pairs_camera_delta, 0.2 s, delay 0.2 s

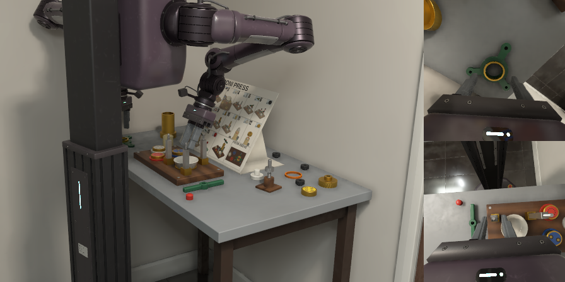R -76 9 1725, -37 93 2, -56 -24 80, 32. L -361 -51 2126, -2 96 29, -43 26 -87, 76. Base. Camera 630, 2 -96 -29

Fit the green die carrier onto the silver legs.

R: position x=+35 y=-2 z=+3 rotation rx=+5.2 ry=-3.2 rz=-0.3 | L: position x=+2 y=+20 z=+5 | base forward=+0 left=+0 turn_left=+0.0
